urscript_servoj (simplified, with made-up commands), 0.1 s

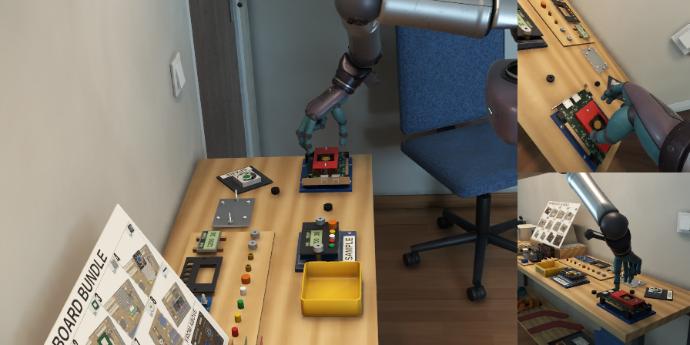R joints -6 78 -56 101 -62 -75 51, 503 -187 914, 0 1 -100, 91 41 0, 68, tips 15 5 125, 24 88 126, 6 88 125, -10 40 66, -22 39 59. Torso joints 836. Base. Camera 335 1633 1756, 16 -88 -44, -99 -14 -8
servoj([-0.1097, 1.3656, -0.9795, 1.7675, -1.0767, -1.3107, 0.8952])
rq_move(74)
set_thumb([0.015, 0.005, 0.125])
set_index([0.024, 0.088, 0.126])
set_middle([0.006, 0.088, 0.125])
set_ring([-0.010, 0.040, 0.066])
set_little([-0.022, 0.039, 0.059])
set_torso([0.836])
set_base([0.000, 0.000, 0.0000])

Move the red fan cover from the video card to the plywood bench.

servoj([-0.1329, 1.3607, -0.9382, 1.8290, -0.9084, -1.1215, 1.0573])
set_index([0.023, 0.089, 0.126])
set_little([-0.021, 0.039, 0.059])
